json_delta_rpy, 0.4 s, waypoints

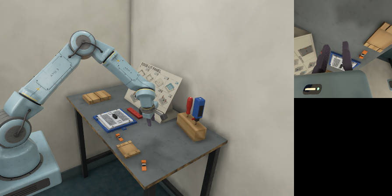R 628 -98 918, 23 7 -97, -85 -47 -24, 32. Base. Camera 71 -796 1481, 55 72 -43, 81 -59 4

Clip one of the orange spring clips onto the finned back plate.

{"arm": {"position": {"x": -93.1, "y": 53.1, "z": -47.5}, "rotation": {"roll": 14.8, "pitch": 16.7, "yaw": -15.1}}, "base": {"forward": 0.0, "left": 0.1, "turn_left": 0.0}}
